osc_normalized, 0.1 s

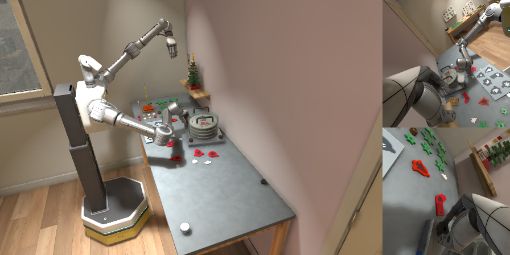R 685 -33 861, 32 -19 -93, 51 86 0, 12, tips 15 30 134, 18 70 135, 7 47 74, -11 44 66. L 687 306 1320, 1 0 -100, -4 100 0, 38, tips 14 -24 134, 25 -78 136, 7 -78 136, -11 -78 131. Base. Camera 183 -1620 1845, 27 81 -52, 94 -34 -3

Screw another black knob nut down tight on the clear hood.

[0.002, 0.000, 0.000, -0.001, 0.004, -0.080, 1.00, 0.000, 0.000, 0.000, 0.000, 0.000, 0.000, 0.000, 0.000, -0.006, 0.000, 0.003, -0.006, 0.000, 0.000, 0.000, 0.000, 0.000, 0.000, 0.27, 0.000, 0.000, 0.000, 0.000, 0.000, 0.000, 0.000, 0.000, 0.000, 0.000, 0.000, 0.000, 0.000, 0.000, 0.000]
